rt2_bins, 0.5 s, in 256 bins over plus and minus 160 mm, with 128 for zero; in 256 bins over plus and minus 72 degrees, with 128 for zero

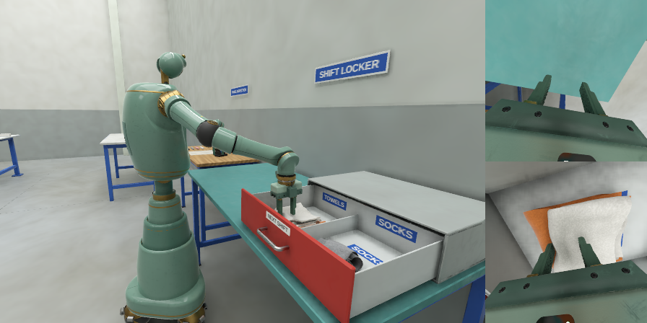R 385 -649 892, 5 -1 -100, 100 0 5, 47. L 432 323 960, 0 0 -100, -100 0 0, 56. Base. Camera -105 -1336 1265, 40 89 -21, 91 -40 1

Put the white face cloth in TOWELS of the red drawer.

0 126 128 142 128 128 128 148 128 128 128 128 128 128 126 128 128 128
